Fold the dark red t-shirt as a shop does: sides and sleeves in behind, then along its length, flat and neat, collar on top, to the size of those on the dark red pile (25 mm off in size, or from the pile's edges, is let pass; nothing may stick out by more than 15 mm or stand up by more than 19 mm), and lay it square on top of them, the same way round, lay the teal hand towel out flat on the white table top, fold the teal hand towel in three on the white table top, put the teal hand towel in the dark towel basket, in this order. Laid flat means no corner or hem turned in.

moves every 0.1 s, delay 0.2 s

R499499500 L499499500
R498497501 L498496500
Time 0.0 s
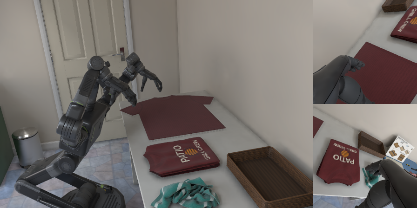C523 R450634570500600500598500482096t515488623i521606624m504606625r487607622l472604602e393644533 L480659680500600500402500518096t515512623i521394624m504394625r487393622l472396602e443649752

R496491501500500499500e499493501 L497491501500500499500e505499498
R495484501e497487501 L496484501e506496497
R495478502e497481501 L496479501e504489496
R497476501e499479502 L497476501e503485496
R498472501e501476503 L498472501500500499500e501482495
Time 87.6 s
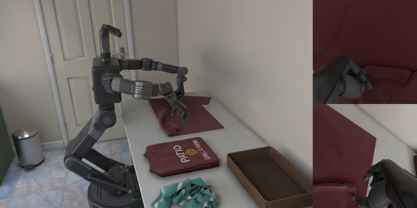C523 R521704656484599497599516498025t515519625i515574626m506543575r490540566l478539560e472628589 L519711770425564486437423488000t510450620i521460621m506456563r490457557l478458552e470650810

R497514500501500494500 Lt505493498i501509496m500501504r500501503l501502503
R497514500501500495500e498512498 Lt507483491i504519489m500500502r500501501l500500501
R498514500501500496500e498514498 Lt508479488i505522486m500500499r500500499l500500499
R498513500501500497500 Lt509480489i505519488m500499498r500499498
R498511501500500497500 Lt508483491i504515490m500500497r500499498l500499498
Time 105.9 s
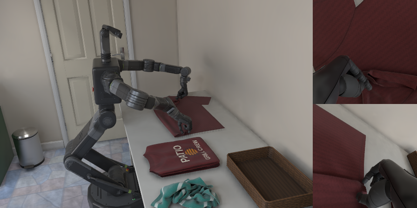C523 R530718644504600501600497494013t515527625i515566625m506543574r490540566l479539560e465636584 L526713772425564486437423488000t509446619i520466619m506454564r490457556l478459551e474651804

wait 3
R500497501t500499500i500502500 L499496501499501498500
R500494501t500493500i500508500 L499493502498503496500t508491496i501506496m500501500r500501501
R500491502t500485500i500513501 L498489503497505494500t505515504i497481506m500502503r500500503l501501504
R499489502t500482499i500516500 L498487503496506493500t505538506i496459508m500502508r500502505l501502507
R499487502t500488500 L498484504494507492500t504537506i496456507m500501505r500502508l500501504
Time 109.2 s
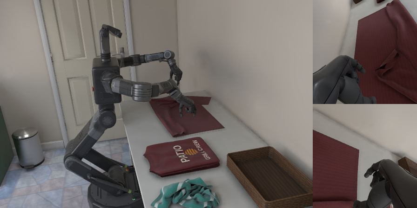C523 R536694654500600500599500486040t515509624i515584625m506543574r490540566l479539560e472628589 L523684785490599503443492582040t515491624i515416625m506456574r490460566l479461559e446646834

R501497504 L498497504499507496500
R501498503 L498498503499505497500
R500498501500501500500
hold
hold
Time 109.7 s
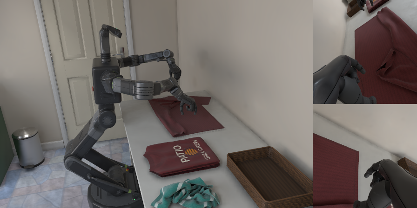C523 R537692656500600500599500484040t515509624i515584625m506543574r490540566l479539560e475627591 L523682788500600500457500590040t515491624i515416625m506456574r490460566l479461559e443647835

hold
hold
hold
R499500499
L499498499
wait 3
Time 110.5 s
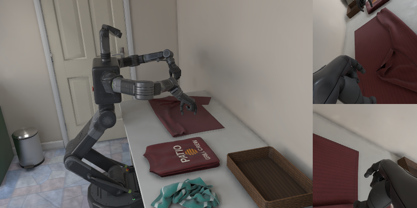C523 R537692656500600500599500484040t515509624i515584625m506543574r490540566l479539560e475628591 L523682788500600500457500590040t515491624i515416625m506456574r490460566l479461559e443647835

R499499500500502500500t500507500i499494500
R498499500499504500500
R497500501499507501500e507496506
R495500501499509501500i501497500
R494500501499512501500t501511499i502489499m500500498r500500498l500500498
R494501501499514501500t500499500i500499500m500501500r499500500l501500500
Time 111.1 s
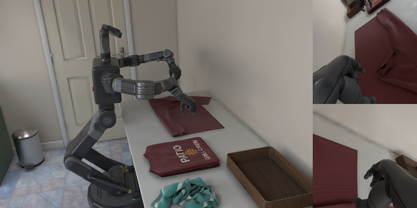C523 R536693656499600499597500476031t515515624i514579625m506543574r490540566l479539560e477626593 L523682788500600500457500590040t515491624i515416625m506456574r490460566l479461559e443647835

R494501502499514501500t501508499i501492499m500500499r500500499l500500499
R494501501499514501500t500496501i499504501m500500501r500500501l500500501
R494501501499514501500 L499499500
R494500501499514501500
R494500501499514501500t500498500i500502500e511496512
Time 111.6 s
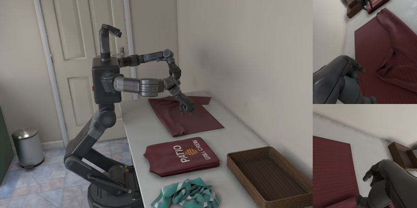C523 R534694656498600498590501456021t515521624i516572625m506544574r490540565l479539559e481626597 L523682788500600500457500590040t515491624i515416625m506456574r490460566l479461559e443647835

R494501501500514501500
R495501501499514501500
R494501501499514501500
R494501501499514501500
R494501501499515501500
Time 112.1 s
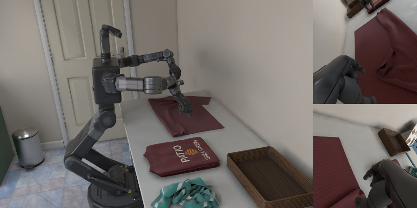C523 R531695657495600498573502432028t515517625i515577626m506544574r490540566l479539560e487626604 L523682788500600500457500590040t515491624i515416625m506456574r490460566l479461559e443647835

R494501501499514501500
R494501500499514501500
R494501500500513501500
R495500500500511501500
R496500500500508501500e504497507
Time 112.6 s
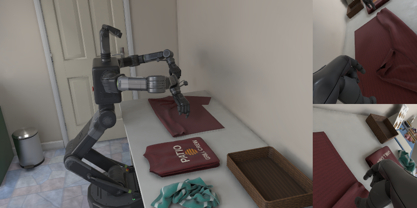C523 R528696657493600498556502417028t515517625i515577626m506544574r490540566l479539560e491626608 L523682788500600500457500590040t515491624i515416625m506456574r490460566l479461559e443647835

R497500500499506501500e504494507
hold
hold
hold
R499499500
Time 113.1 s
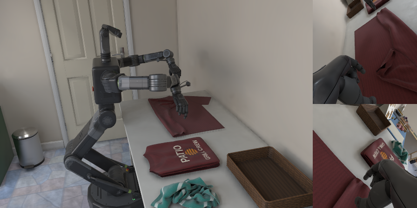C523 R527696658491600498543502410028t515517625i515577626m506544574r490540566l479539560e492625611 L523683788500600500457500590040t515491624i515416625m506456574r490460566l479461559e443648835

Rt500498500i500502500
R497501499500501500500t500492500i500508500
R495503498500503501500
R493507496499504502500i500505500e502498504
R491509495498505502500e503495506
R490511495498507503500e503498505
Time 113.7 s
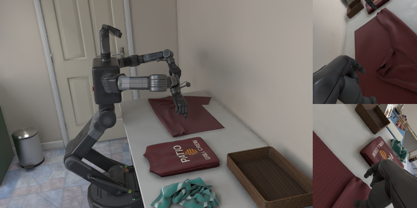C523 R525697657490599498541502409038t515510625i515584626m506544574r490540566l479539560e492626611 L523682788500600500457500590040t515491624i515416625m506456574r490460566l479461559e443647835

R489513495498508503500e504505506
R490514495498509503500
R491516495498508504500
R493516497498508504500
R494516498497508503500
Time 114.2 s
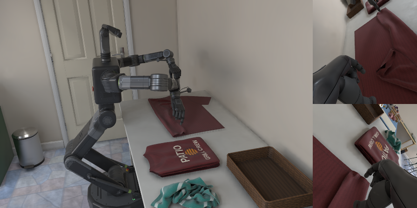C523 R521704655485599496528500404040t515509625i515584626m506544574r490540566l479539560e494626614 L523682788500600500457500590040t515491624i515416625m506456574r490460566l479461559e443647835

R495516499498506502500
R496516499
R497515499
R498513499
R499510499
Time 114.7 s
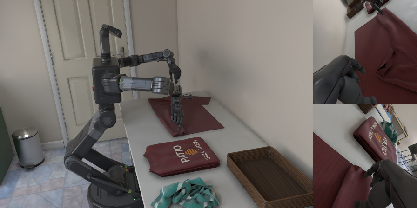C523 R518714654480598494519498402040t515509625i515584626m506544574r490540566l479539560e496633617 L523682788500600500457500590040t515491624i515416625m506456574r490460566l479461559e443647835

R499507499
R499503500
R499501500
hold
hold
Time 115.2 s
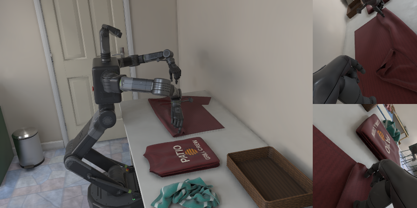C523 R518717654480598494519498402040t515509625i515584626m506544574r490540566l479539560e496634617 L523682788500600500457500590040t515491624i515416625m506456574r490460566l479461559e443647835

hold
R498499499
R497499499
R495499499
R494499499
R492499499
R492499499
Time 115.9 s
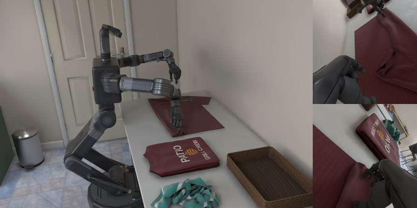C523 R517718653480598495519498402040t515509625i515584626m506544574r490540566l479539560e496635617 L523682788500600500457500590040t515491624i515416625m506456574r490460566l479461559e443647835

R491499499
R491499498
R491499498
R491499499
R491499499
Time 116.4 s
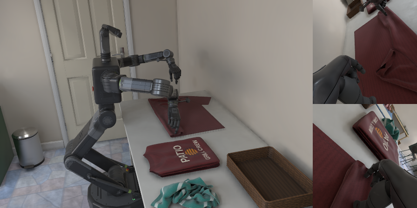C523 R513717653480598494519498402040t515509625i515584626m506544574r490540566l479539560e495635616 L523682788500600500457500590040t515491624i515416625m506456574r490460566l479461559e443647835

R491500499
R492500498
R492499498
R492499499
R493499499
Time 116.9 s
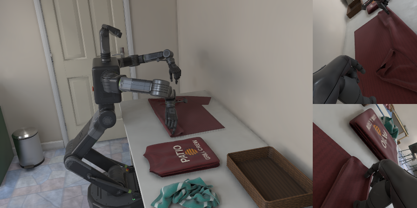C523 R509718652480598494519498402040t515509625i515584626m506544574r490540566l479539560e495635614 L523682788500600500457500590040t515491624i515416625m506456574r490460566l479461559e443647835

R495499499
R496499499
hold
hold
hold
